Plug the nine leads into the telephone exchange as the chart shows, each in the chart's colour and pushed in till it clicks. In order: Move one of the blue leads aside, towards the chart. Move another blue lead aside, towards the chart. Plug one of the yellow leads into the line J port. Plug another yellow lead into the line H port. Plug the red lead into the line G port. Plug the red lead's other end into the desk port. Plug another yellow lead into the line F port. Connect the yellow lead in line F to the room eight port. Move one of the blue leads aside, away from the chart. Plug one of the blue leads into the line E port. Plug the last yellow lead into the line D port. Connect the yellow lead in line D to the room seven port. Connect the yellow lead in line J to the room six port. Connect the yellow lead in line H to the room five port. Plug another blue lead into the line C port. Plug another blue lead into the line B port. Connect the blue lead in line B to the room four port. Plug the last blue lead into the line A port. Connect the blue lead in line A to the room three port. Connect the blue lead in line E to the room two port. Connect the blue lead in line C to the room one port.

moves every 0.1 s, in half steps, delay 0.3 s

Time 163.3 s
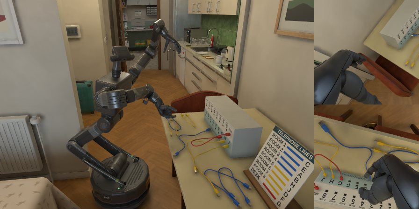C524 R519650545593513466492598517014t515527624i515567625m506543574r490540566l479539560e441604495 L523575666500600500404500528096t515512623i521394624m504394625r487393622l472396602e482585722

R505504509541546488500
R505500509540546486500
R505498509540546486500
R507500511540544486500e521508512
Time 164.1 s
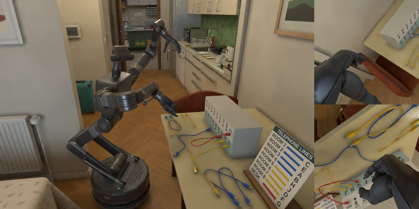C524 R521653548561531427533574559014t515527624i515567625m506543574r490540566l479539560e453609501 L523575666500600500404500528096t515512623i521394624m504394625r487393622l472396602e482585722

R506508508538544485500
R505512507540546484500
R506516505540546484500
R506522505538546485500
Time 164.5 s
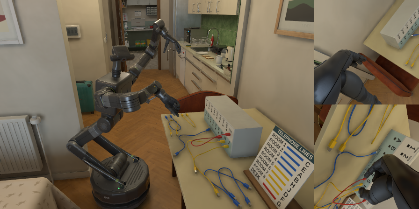C524 R522655550539548421561550561014t515527624i515567625m506543574r490540566l479539560e457612503 L523575666500600500404500528096t515512623i521394624m504394625r487393622l472396602e482585722

R505528504540548486500
R505532504538548485500e507528501
R505536504538548485500
R505538504536546485500
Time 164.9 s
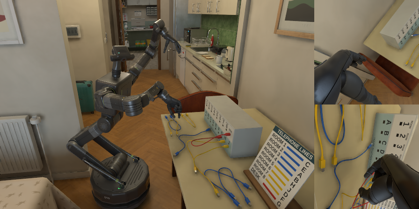C524 R523660552519567428584526547014t515527624i515567625m506543574r490540566l479539560e460618504 L523575666500600500404500528096t515512623i521394624m504394625r487393622l472396602e482585722

R505540504533542486500
R503532503525532489500
R500522500516522493500
R497508500508512496500
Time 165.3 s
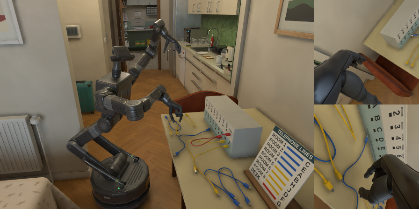C524 R524668553504584446598507519014t515527624i515567625m506543574r490540566l479539560e461625505 L523575666500600500404500528096t515512623i521394624m504394625r487393622l472396602e482585722

R497500500
hold
hold
R500510500490500500500t501501501i500498500
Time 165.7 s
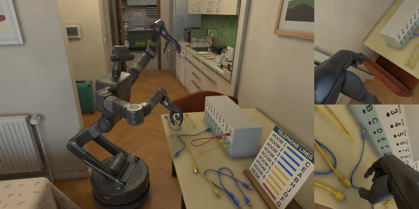C524 R524674554500590457600500501014t515527624i515567625m506543574r490540566l479539560e461630505 L523575666500600500404500528096t515512623i521394624m504394625r487393622l472396602e482585722

R499524502479500501500t501502500i500497499
R497536503469500500500t501510498i501489497m500500499r500500498l500500498 L497498500
R499540504464500499500t500501500i500499500m500500501r500499500l500499500e536506541
R499542504464500499500t501509498i501492498m500500499r500500498l500500499e537508543
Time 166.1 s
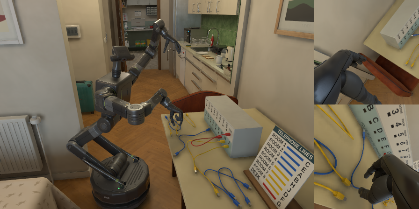C524 R525675554500588453600500501013t515527624i515566625m506543574r490540566l479539560e462630506 L523575666500600500404500528096t515512623i521394624m504394625r487393622l472396602e482585722

R499540504469500500500t499497501i499504501m500500501r500500501l500500501e531514541
R499540502477500499500t500504499i500496499m500501500r500501500e523518532
R497534500484500500500t499495502i499505502m500500501r500500501
R496526499490500500500
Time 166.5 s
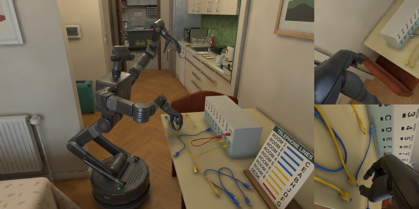C524 R525684554500574433600500501003t516534623i516559624m506543573r490540565l478539559e470632514 L523575666500600500404500528096t515512623i521394624m504394625r487393622l472396602e482585722

R497514500t500496501
R498506499
R498500499500500500500
hold
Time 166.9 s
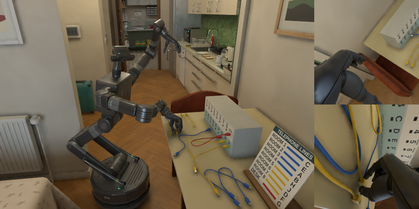C524 R525691554501566425600500501009t515530625i515564625m506543574r490540566l478539559e473636519 L523575666500600500404500528096t515512623i521394624m504394625r487393622l472396602e482585722

Rt500503500i500497500
Rt500505500i501495500
Rt500505500i501494500
Rt500505500i501494500
Rt500505500i500494500
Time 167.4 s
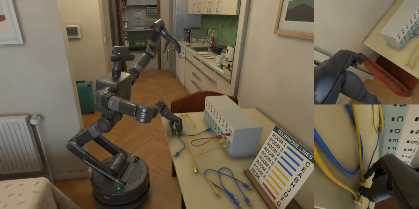C524 R525691554501566425600500501006t515532624i516561626m506543574r490540566l478539559e473636519 L523575666500600500404500528096t515512623i521394624m504394625r487393622l472396602e482585722

Rt500505498i500494498
Rt501515494i502485493m500500497r500500498l501500498
Rt503524489i505476488r500500497
Rt503526489i505475488m500500497l501500497
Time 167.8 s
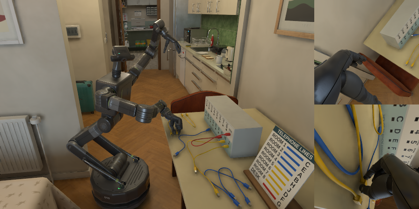C524 R525691554501566425600500501002t515534625i516558627m506543574r490540566l478539559e473636519 L523575666500600500404500528096t515512623i521394624m504394625r487393622l472396602e482585722

Rm500500497r500500497
Rm500500497r500500497l501500498
Rm500500497r500500497l501501498
Rm500500497r500500497l500500498
R499492502t504526488i505474487m500500497l500500498
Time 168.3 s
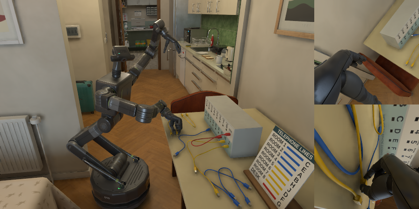C524 R525691554501566425600500501000t515536624i516556625m506543571r490540563l479539556e473636519 L523575666500600500404500528096t515512623i521394624m504394625r487393622l472396602e482585722

R501468506t504527488i505473487m500500497r500501497l500500498
R504438514i505473486m500500497l500501498
R506404521500494500500t504527488r500501498e505446507
R508378525500484500500m500501498r500501498l500501499e499428502
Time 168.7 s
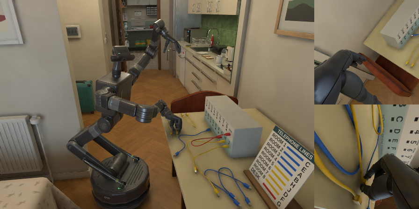C524 R525690555501566425600500501000t515536624i516557625m506544566r490540559l479540554e473636519 L523575666500600500404500528096t515512623i521394624m504394625r487393622l472396602e482585722

R507366526500472500500l500501499e487422487
R505366522498462499500e477426478
R503370518490454497500r499502499e469428477
R503370518480450493500e464426475
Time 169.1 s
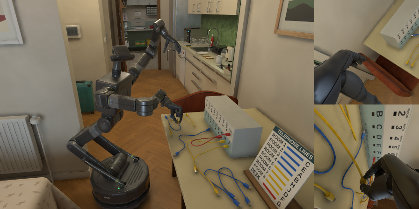C524 R527668560507566425600500509000t515536624i517557625m506544564r490541557l478541552e474626520 L523575666500600500404500528096t515512623i521394624m504394625r487393622l472396602e482584722

R501376514473448488500
R502378510472448484500
R500378503473446480500
R499380494474446478500e429474444
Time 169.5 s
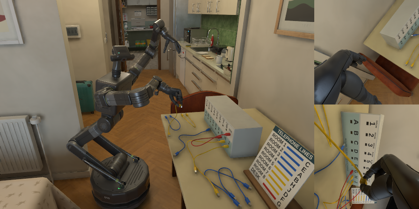C524 R529640564535557426591500542000t515536624i517557625m506545563r490543556l478541551e468610515 L523575666500600500404500528096t515512623i521394624m504394625r487393622l472396602e482584722

R499378486476446475500e419484438
R499378479480446473500e416500438
R499376470483446470500e414510441
R501378462484448469500e419514451
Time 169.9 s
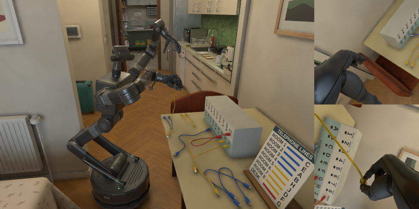C524 R532610565573532440563500578000t515536624i517557625m506545563r490543556l478541551e451600503 L523575666500600500404500528096t515512623i521394624m504394625r487393622l472396602e482585722

R500382459489454475500
R500388459496462483500
R500406469499472489500
R499434479499482494500t505527488
